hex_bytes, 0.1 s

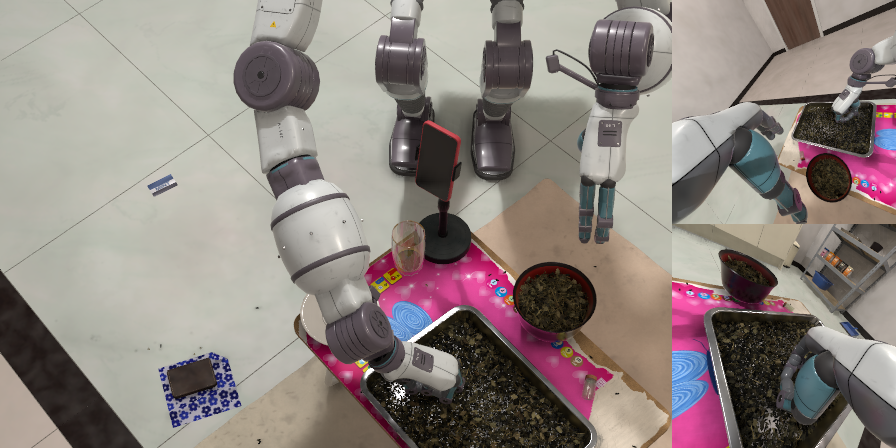R 56 1751 845, 0 100 0, 98 0 -20, 0, tips 24 49 133, 28 64 134, 9 56 78. L 317 1425 1025, 0 100 0, 11 0 99, 119, tips 21 14 152, 30 -130 154, 6 -130 154. Camera 2084, -5 82 57, 100 6 0

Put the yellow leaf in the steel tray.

800801800800800800FFF7FF7DA80C7FC81A80A8007FE80E7FF800800800800800000800800800800800800800800800
